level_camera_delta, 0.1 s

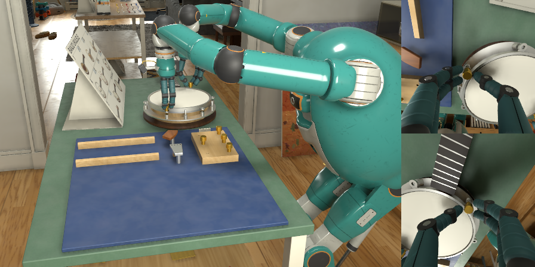R -37 479 1537, 0 100 0, 80 0 60, 19, tips 0 -18 145, 12 17 146, -12 18 146. L -107 480 1319, 0 100 0, -25 0 97, 19, tips 0 19 146, 12 -17 147, -12 -17 146. Base. Camera 568, 0 41 91, 100 0 0

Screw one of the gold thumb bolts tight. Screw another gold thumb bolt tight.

R500500499499444500501t500500500i500500500m500500500 L498501499500445500499t500500500i500500500m500500501
